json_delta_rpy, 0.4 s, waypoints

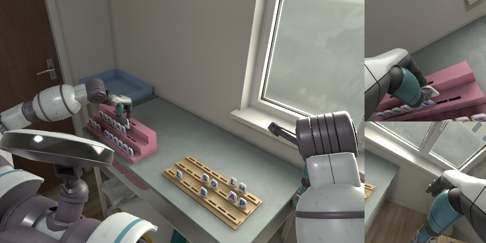R 379 -579 1248, 1 0 -100, 87 -50 1, 119, tips 21 -14 152, 30 130 154, 6 130 155. L 776 264 1003, 10 -2 -99, -98 15 -10, 0, tips 21 -47 152, 25 -67 154, 9 -55 79. Camera -183 -473 1738, 77 34 -53, 41 -91 1

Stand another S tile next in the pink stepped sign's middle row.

{"right": {"position": {"x": 0.2, "y": 0.2, "z": 0.0}, "thumb": {"thumb_x": -0.1, "thumb_y": 0.1, "thumb_z": 0.0}, "index": {"index_x": 0.0, "index_y": -0.1, "index_z": 0.0}, "middle": {"middle_x": -0.1, "middle_y": 0.0, "middle_z": 0.0}}, "left": {"position": {"x": 2.0, "y": -1.6, "z": -50.3}, "rotation": {"roll": 1.6, "pitch": 0.8, "yaw": 0.7}, "thumb": {"thumb_x": 2.0, "thumb_y": -15.5, "thumb_z": -5.3}, "index": {"index_x": 2.5, "index_y": 14.9, "index_z": -6.0}, "middle": {"middle_x": 0.0, "middle_y": 0.0, "middle_z": -0.1}}}
